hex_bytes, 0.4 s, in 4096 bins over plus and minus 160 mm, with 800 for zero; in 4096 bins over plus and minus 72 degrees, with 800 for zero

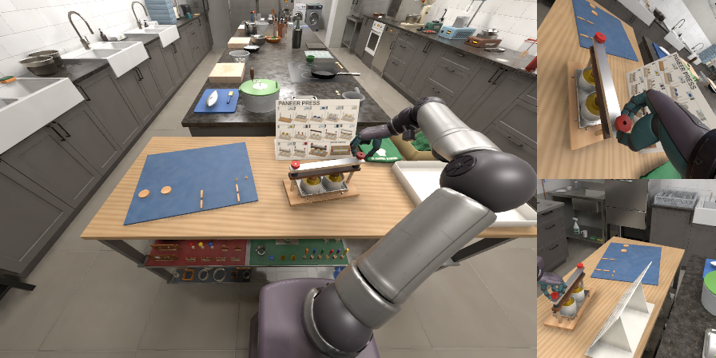R 371 468 554, 0 100 0, -87 0 50, 27, tips 14 25 124, 23 68 125, 7 67 125, -10 43 56, -22 42 51. Base. Head 0 48. Camera 1511, 0 74 67, 100 0 0

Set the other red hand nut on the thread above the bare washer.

80B7E6807800801D05DF18137FD801800800800800800800800800800800800800800800800800800
